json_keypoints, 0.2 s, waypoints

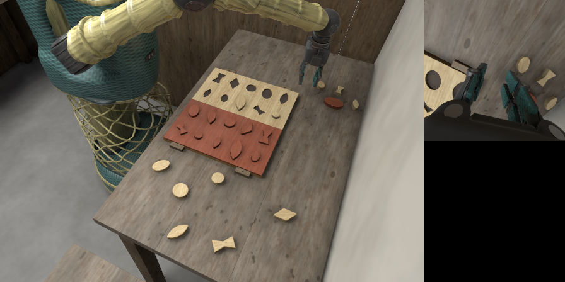R 797 187 66, -1 0 -100, 96 26 -1, 41. Base. Camera 906 -813 852, -29 55 -78, 88 47 0
{"arm": {"points": [797.6, 187.3, 186.3, 767.5, 179.3, 66.5, 826.4, 195.3, 66.1]}, "base": [0.0, 0.0, 0.000]}

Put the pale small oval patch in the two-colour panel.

{"arm": {"points": [826.8, 217.4, 178.0, 797.9, 209.9, 57.9, 856.8, 225.8, 58.2]}, "base": [0.2, 0.0, 0.000]}
